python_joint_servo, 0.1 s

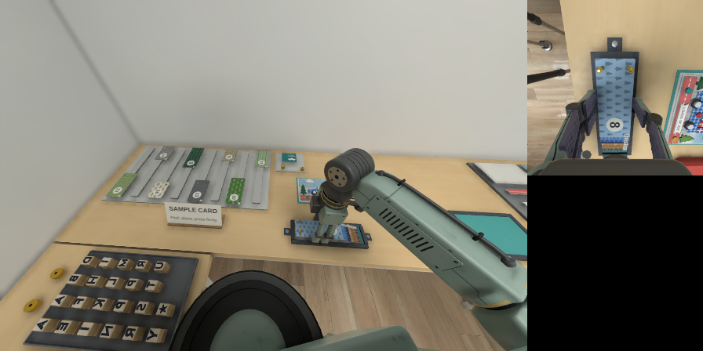R joints 115 93 -78 139 101 -95 -51, 447 -224 845, 1 0 -100, 97 -26 1, 60. Torso joints 605. Base. Head -11 47. Camera 234 -15 1335, 67 -13 -73, -19 -98 0
arm.servo_j([2.014, 1.627, -1.365, 2.419, 1.760, -1.652, -0.890])
arm.gripper.move(0.060)
torso.move(0.605)
base.move(0.000, 0.000, 0.000)
head.move(-0.189, 0.816)

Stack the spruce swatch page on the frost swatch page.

arm.servo_j([2.013, 1.633, -1.347, 2.416, 1.777, -1.660, -0.890])
arm.gripper.move(0.070)
head.move(-0.190, 0.816)
